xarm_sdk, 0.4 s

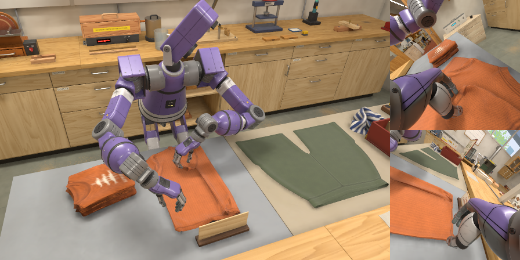R 644 -166 904, 1 3 -100, 33 95 3, 32, tips 15 23 125, 21 70 125, 4 70 126, -12 71 121. L 367 -31 829, -1 0 -100, -11 99 0, 30, tips 15 -25 124, 21 -69 126, 4 -69 125, -13 -70 122. Base. Camera 1309 -327 1721, -76 28 -58, 33 94 2
right.set_servo_cartesian([644.0, -165.6, 903.6, 178.4, 0.1, 161.0])
right.set_gripper_position(286)
right.move_thumb(15.2, 23.1, 124.7)
right.move_index(20.8, 70.4, 125.2)
right.move_middle(4.4, 70.5, 125.6)
right.move_ring(-12.3, 70.6, 121.4)
left.set_servo_cartesian([367.2, -30.7, 829.2, -180.0, -0.5, -173.6])
left.set_gripper_position(262)
left.move_thumb(14.7, -24.7, 124.5)
left.move_index(20.8, -69.3, 125.6)
left.move_middle(4.1, -69.2, 125.2)
left.move_ring(-12.6, -69.6, 121.5)
base.move(0.0, 0.0, 0.0)

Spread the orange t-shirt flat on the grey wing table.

right.set_servo_cartesian([652.9, -162.0, 894.9, 178.3, 0.1, 162.0])
right.set_gripper_position(285)
right.move_thumb(15.1, 22.3, 124.7)
right.move_index(20.8, 70.3, 125.2)
right.move_middle(4.4, 70.4, 125.7)
right.move_ring(-12.6, 71.3, 121.8)
left.set_servo_cartesian([371.5, -55.8, 850.0, -179.8, 0.1, -169.4])
left.set_gripper_position(263)
left.move_thumb(15.0, -24.2, 125.0)
left.move_index(20.8, -69.5, 125.6)
left.move_middle(4.1, -69.6, 125.7)
left.move_ring(-12.6, -69.6, 121.6)
